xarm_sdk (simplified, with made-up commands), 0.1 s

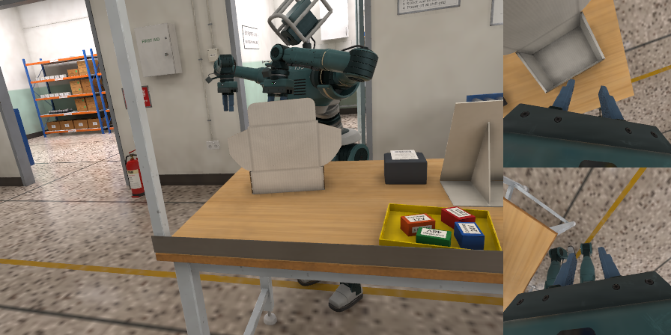R 345 -197 232, 8 1 -100, 5 -100 -1, 41. L 354 213 235, 24 4 -97, 21 -98 2, 46. Base. Camera 1025 1264 414, -44 -85 -28, -87 49 -11
right.set_servo_cartesian([344.9, -197.4, 231.9, -179.4, -4.8, 3.1])
right.set_gripper_position(318)
left.set_servo_cartesian([354.5, 212.9, 234.9, 179.1, -14.0, 12.4])
left.set_gripper_position(352)
base.move(0.0, 0.0, 0.0)

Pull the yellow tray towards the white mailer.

right.set_servo_cartesian([345.1, -197.7, 231.3, -179.4, -4.8, 3.1])
left.set_servo_cartesian([335.9, 263.1, 238.0, 178.5, -13.0, 20.0])
base.move(0.1, -0.2, 0.0)
